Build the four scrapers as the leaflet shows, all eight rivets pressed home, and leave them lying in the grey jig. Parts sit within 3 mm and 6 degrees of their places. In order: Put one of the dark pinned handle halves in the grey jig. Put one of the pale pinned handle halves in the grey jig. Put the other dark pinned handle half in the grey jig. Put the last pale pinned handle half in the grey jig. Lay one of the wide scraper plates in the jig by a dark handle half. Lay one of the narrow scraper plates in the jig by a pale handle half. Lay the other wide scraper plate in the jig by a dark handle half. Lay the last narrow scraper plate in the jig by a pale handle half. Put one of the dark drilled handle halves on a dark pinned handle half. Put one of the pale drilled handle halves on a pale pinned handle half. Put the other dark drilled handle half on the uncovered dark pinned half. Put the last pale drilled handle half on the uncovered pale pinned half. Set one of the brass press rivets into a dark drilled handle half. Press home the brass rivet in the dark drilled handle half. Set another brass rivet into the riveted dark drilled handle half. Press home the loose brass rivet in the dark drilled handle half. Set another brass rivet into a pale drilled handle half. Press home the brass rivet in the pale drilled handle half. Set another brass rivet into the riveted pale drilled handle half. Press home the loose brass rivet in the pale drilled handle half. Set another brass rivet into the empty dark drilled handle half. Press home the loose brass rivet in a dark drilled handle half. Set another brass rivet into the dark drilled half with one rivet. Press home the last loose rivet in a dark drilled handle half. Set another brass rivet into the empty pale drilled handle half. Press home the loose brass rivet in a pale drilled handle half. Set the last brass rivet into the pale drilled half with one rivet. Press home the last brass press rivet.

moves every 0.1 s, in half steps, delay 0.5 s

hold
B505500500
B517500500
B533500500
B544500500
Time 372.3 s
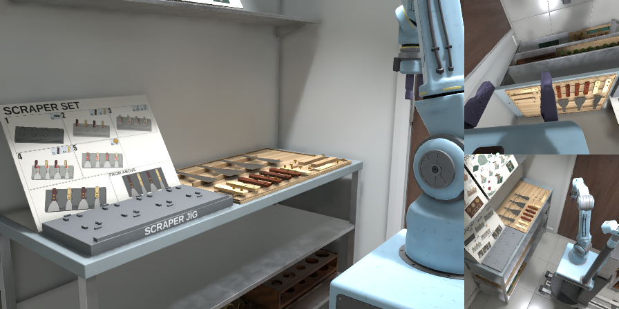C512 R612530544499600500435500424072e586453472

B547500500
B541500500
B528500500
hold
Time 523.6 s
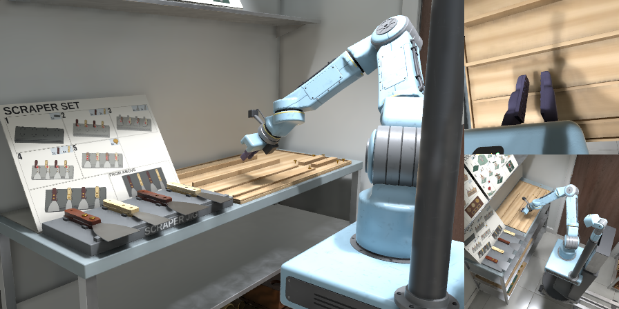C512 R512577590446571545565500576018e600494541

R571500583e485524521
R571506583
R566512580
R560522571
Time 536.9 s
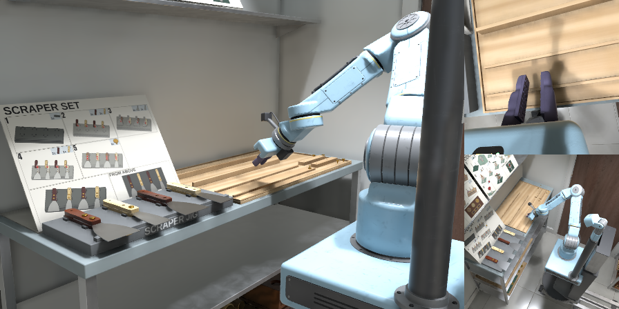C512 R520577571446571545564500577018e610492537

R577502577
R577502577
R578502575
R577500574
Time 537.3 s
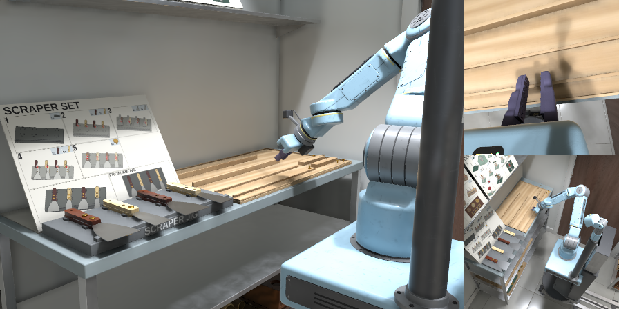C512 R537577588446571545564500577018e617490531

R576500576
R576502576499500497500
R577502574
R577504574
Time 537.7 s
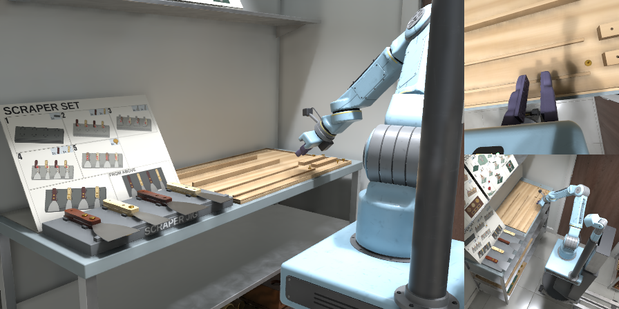C512 R555577606445570546564500576018e616489531

R577508574
R568518569
R560528560
R548534548
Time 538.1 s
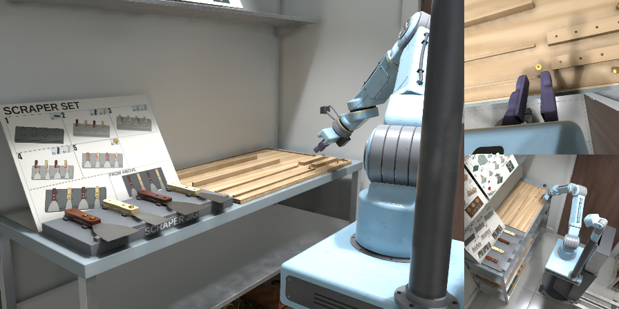C512 R572577622446571545564500577018e613492535

R537532536
R521520520e510538511
hold
hold
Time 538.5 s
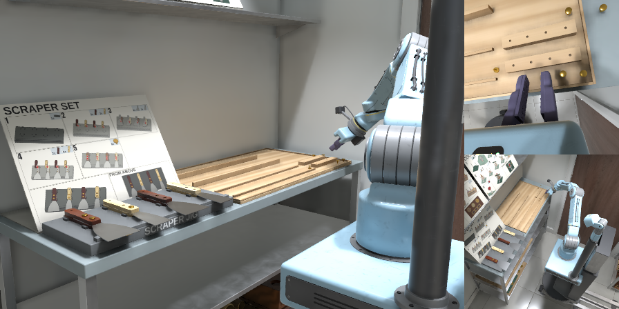C512 R587580638446571545564500577018e613504543

hold
R486514503
R478524505
R481526505
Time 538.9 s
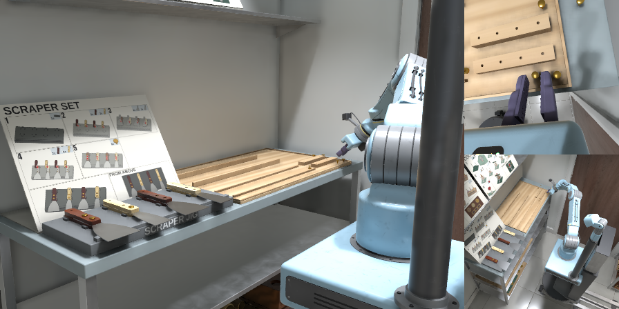C512 R594585644446571545564500577018e615516548

R495518501
R498510499
hold
hold
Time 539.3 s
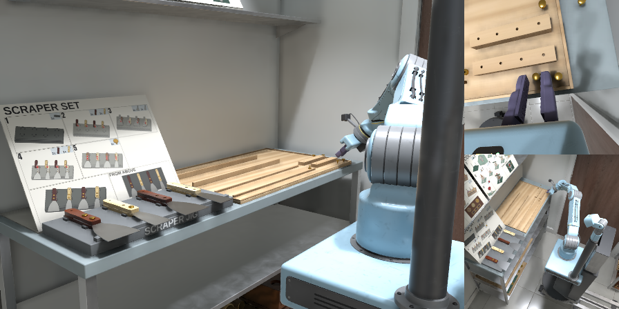C512 R592587645446571545564500577018e615516548

R500500500500500500482
hold
hold
hold
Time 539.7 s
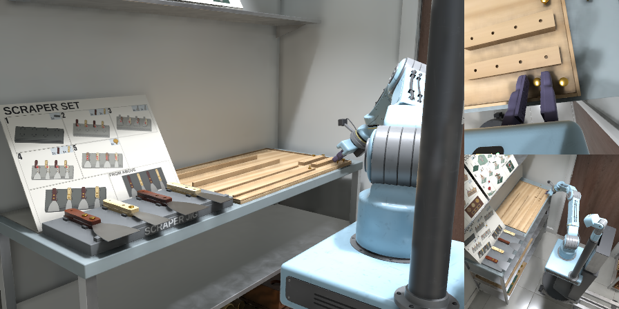C512 R591591645446571545564500577018e614519549

hold
hold
R499496497
R494474494
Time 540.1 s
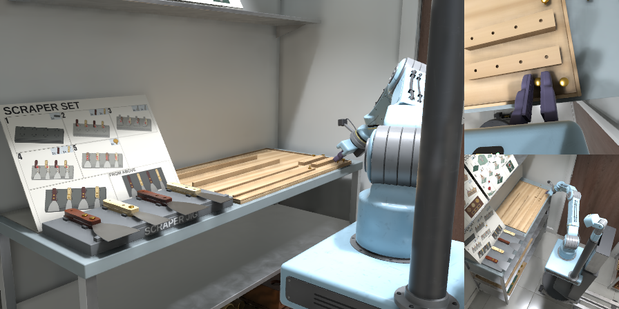C512 R591591645446571545564500576011e614519549

R487450487
R466440468
R447442449
R433464434e496422460
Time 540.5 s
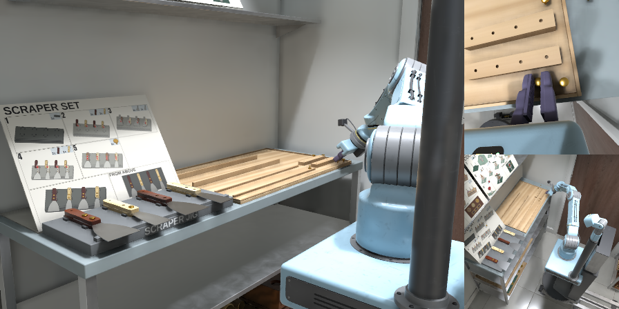C512 R590590645446571545564500577010e614519549

R425488427
R423500426
R422500425
R424500424
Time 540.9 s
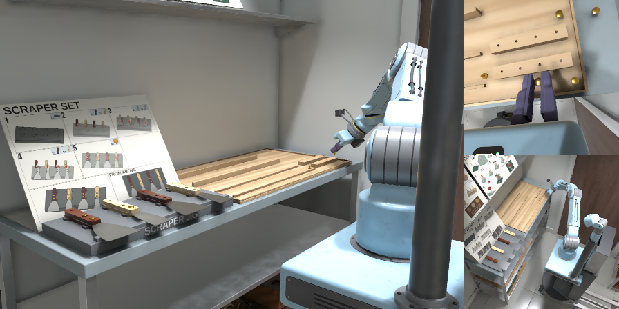C512 R585580640446571546564500576010e613509546

R423500423
R422498425
R422498425
R422498425501500503500
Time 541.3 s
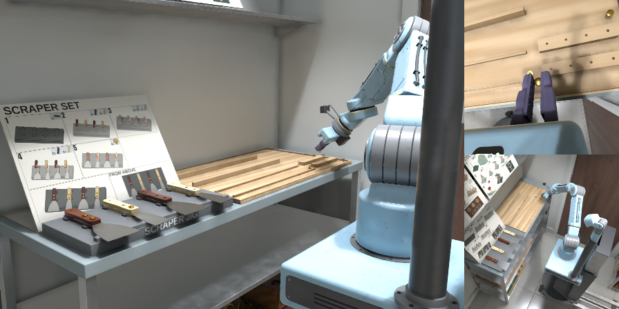C512 R569577624446571546565500576010e611494538

R422500425
R423500426e510514506
R420500424e494510510
R420498424e485514517
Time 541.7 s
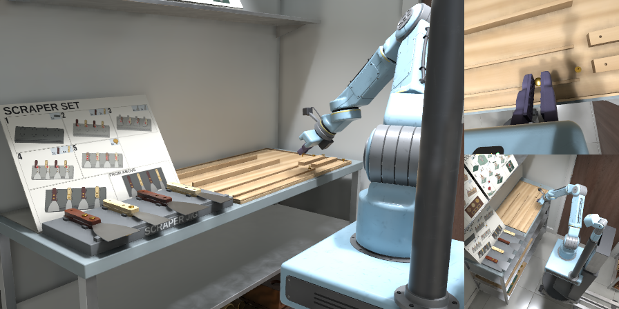C512 R552577607447571546565500576010e611488533

R422500425e478514522
R422500425e466512526
R420500424e453508528
R423500423e441506528
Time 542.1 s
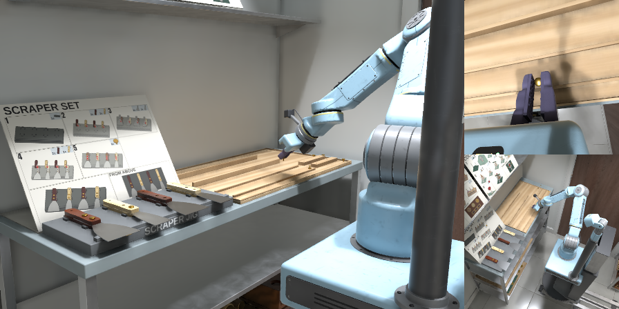C512 R535577590446570546565500576010e616490532

R423500423e429504525
R420500424e419500521
R420500424e411500519
R423500423e405498515
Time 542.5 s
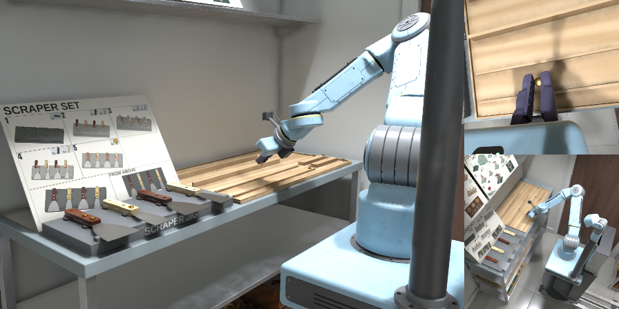C512 R517577573446570546564500576010e610493537

R423500423e399498509
R422500425498500499500e394500501
R423500423e394500494
R423500423e391502488
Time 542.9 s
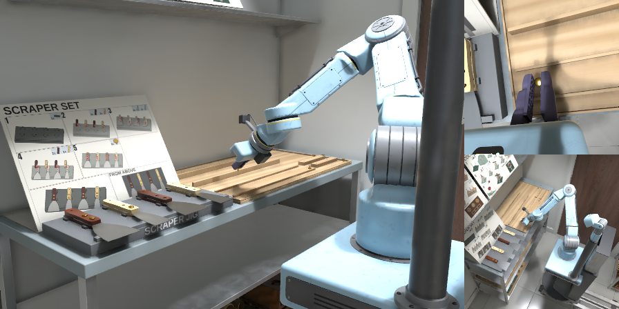C512 R500577556446570546564500576010e595494542

R420500424e390504480
R421502422e393506475
R424500424e398508468
R423500423e400510465
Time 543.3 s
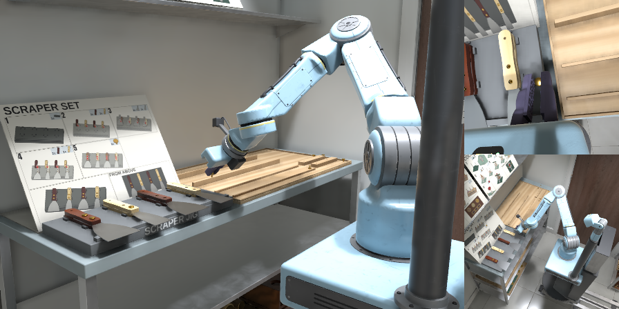C512 R483577539446571545564500576010e573494544

R423500423e403512460
R423500423e408516456
R425502427e414516453
R438512439e427520458
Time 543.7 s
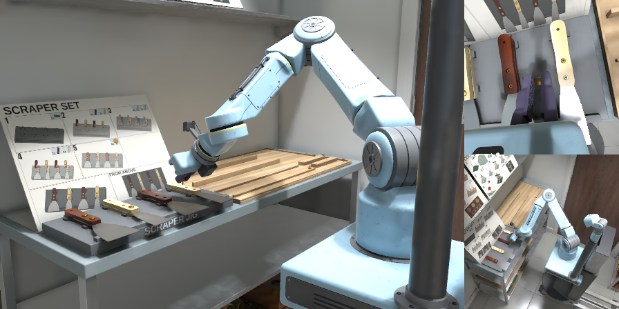C512 R466577522446571545564500576010e549494540

R454520453e442524468
R477514477e468516483
R492504490e489506495
R500500500
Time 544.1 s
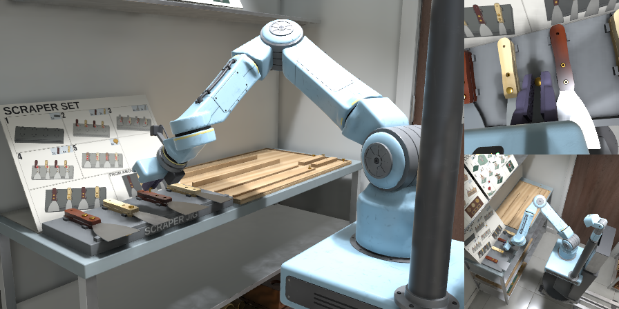C512 R449577506446571546565500576010e528497531

hold
R499500502
R487504511
R477510519
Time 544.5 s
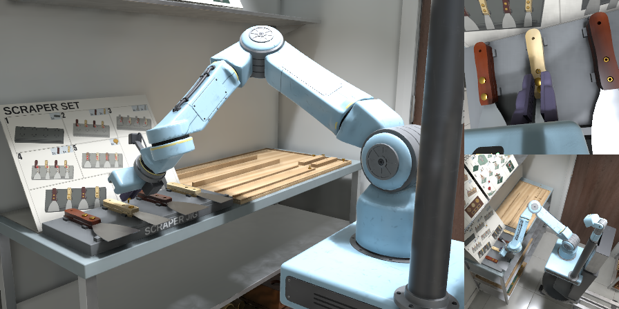C512 R440580497446571546565500576010e515501524

R483510513
R493506503
R500504500
R500506500
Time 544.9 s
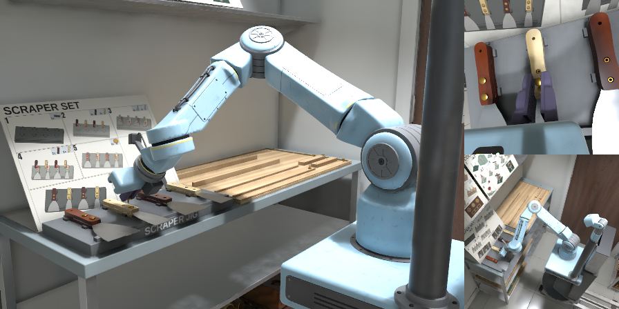C512 R440580498446571545564500577010e515501524

R500506500
R500506500
hold
hold
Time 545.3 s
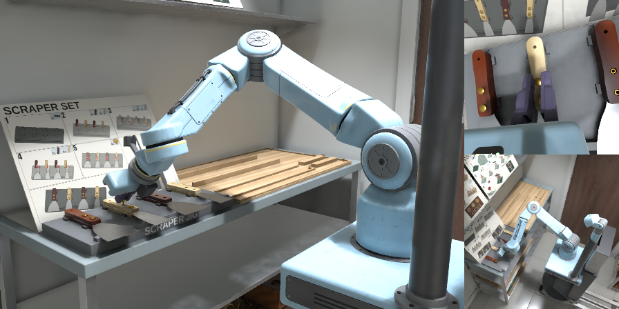C512 R437582500446571545564500576010e514503525

hold
R500500500500500500511
hold
hold
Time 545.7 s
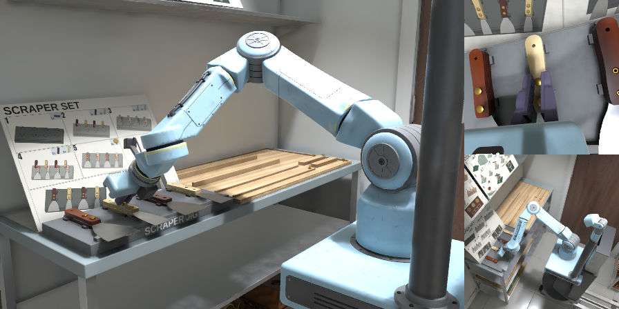C512 R437583500446571545564500576010e514504525

hold
R502500501
R502500504
R504494505
R502486504
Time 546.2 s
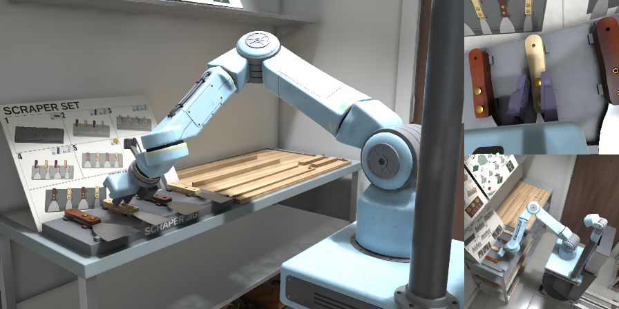C512 R437583500446571545564500577022e514504525

R498486496e503498499
R489494484
R488504481
R492516490
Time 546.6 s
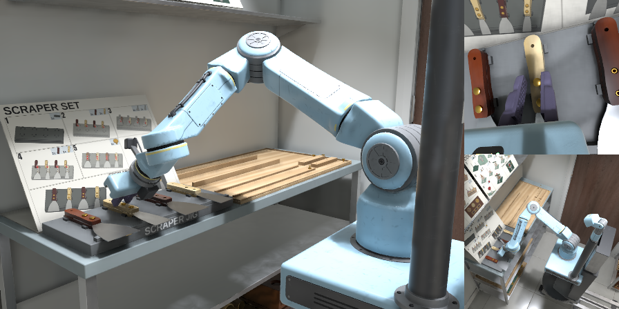C512 R437583500446571545564500576021e514504525

R497520501
R498518503
R495524504
R495526504
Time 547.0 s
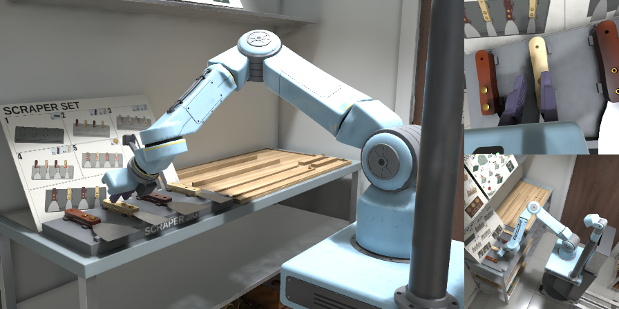C512 R436581498446571545564501577021e514503524

R494528506499500497500
hold
hold
R499510502
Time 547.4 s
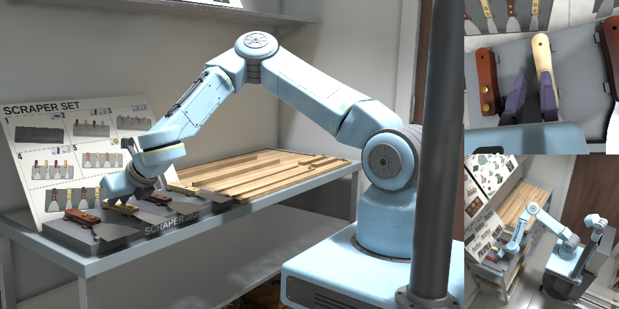C512 R436583498445570546564501576021e512504523

R505492503e512494507
R520474521e533482520
R533464539498502499500e550470526
R526476530e535466507
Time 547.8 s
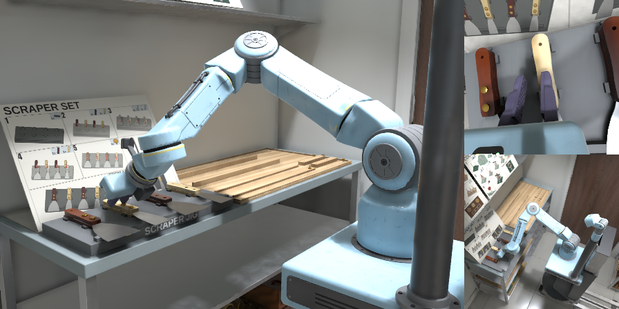C512 R436583498445569546565500576021e511504523

R508492510500500500500e513468487
Re500472477
R516500519500502500497
R546500556500504500500
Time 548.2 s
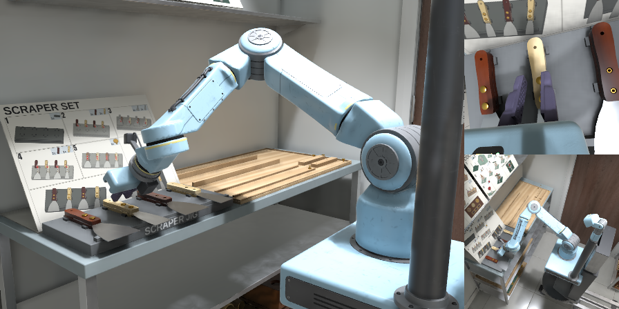C512 R438579501446571546565500576021e515502525

R567500583500504500500
R572500586500506500500
R570500585500506500500e584488544
R574500587500506500500e587492541
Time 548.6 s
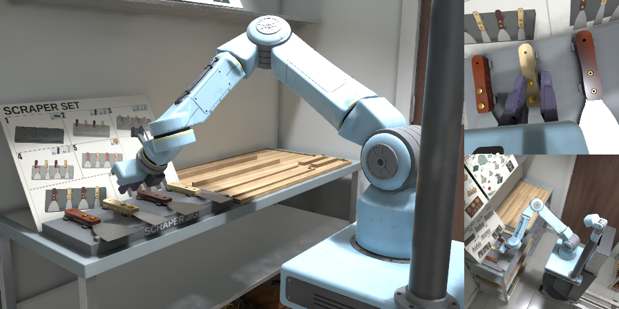C512 R441577504446571546565500576021e519496523

R573500588500506500500e587492534
R572500586500506500500e588492528
R572500586e587494522
R572500586500504500500e586496520
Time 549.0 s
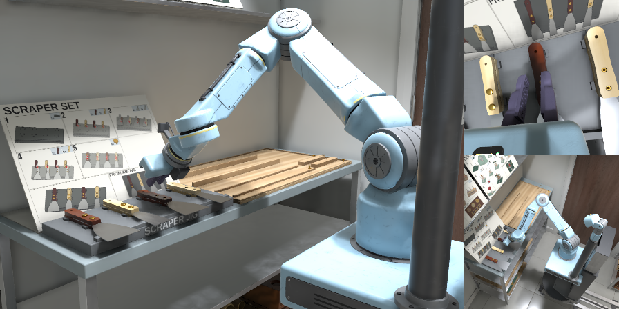C512 R455577521448571548568500573018e532491529

R569500586500506500500e582500515
R571502587500506500500e588510516
R574500587500506500500e588512513
R574500587500506500500e580508506
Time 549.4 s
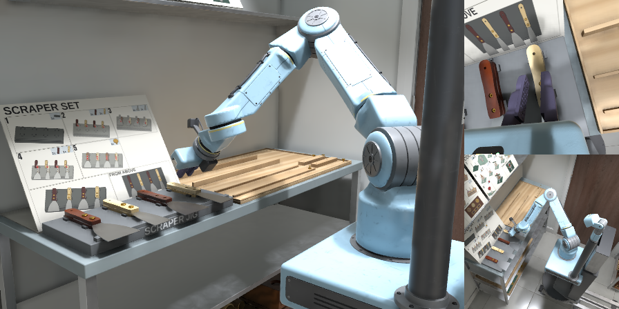C512 R471577540450571550571500570018e552490537

R570500585500506500500e572506501
R572500586500506500500
R574500587500506500500
R570500585500504500500
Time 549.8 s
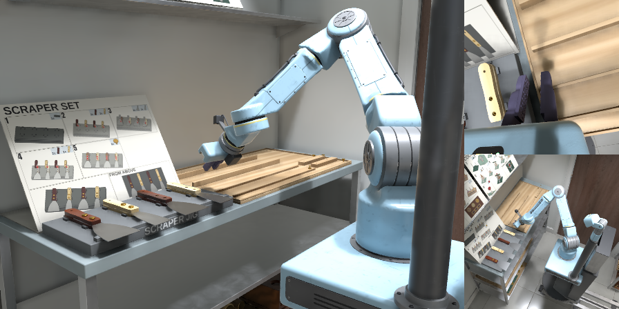C512 R487577559452571552574500568018e571490541

R574502587500506500500
R573502584502506501500e542510497
R570500585502506501500e534510497
R572500586501506498500e521504496
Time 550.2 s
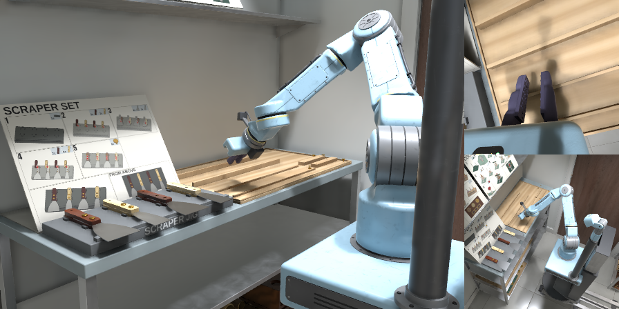C512 R503577578455571554577500564018e588491542

R572500586501504498500
R572500586500504500500
R572502586500506500500
R566502580500506500500
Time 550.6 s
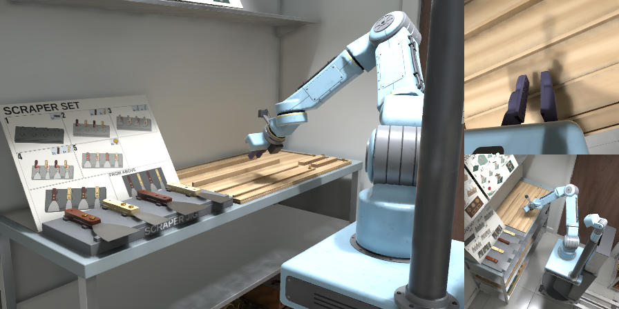C512 R519577597456571556579500561018e598492540

R568502581500506500500e435490507
R570498585e432504515
R572498586501504498500e451524524
R575502585499506497500e471540529
